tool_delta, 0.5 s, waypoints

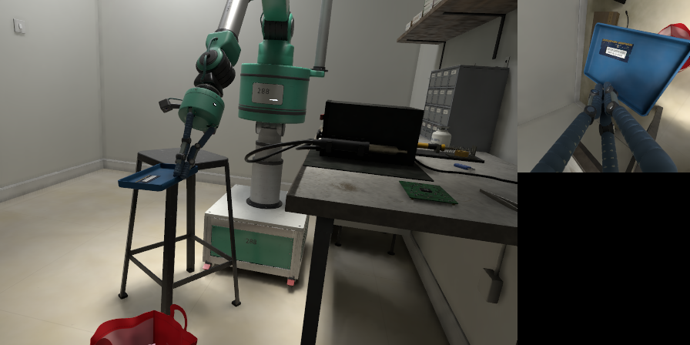R -159 201 747, -16 77 -61, -68 36 64, 4. Camera 938, 2 24 97, 100 -8 0

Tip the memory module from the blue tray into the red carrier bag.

R432541590506485513496
